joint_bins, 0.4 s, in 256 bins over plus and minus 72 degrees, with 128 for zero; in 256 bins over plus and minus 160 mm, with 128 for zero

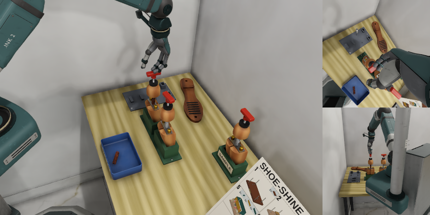R joints 27 39 81 59 2, 545 -234 1089, -51 29 -81, 71 -39 -59, 40, tips 15 17 124, 21 73 124, 4 72 125. Torso joints 743. Base. Camera -187 -633 1687, 65 31 -69, 46 -89 4

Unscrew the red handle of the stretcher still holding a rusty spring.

126 129 125 130 49 133 128 128 128 128 130 128 128 131 128 128 128 128 128
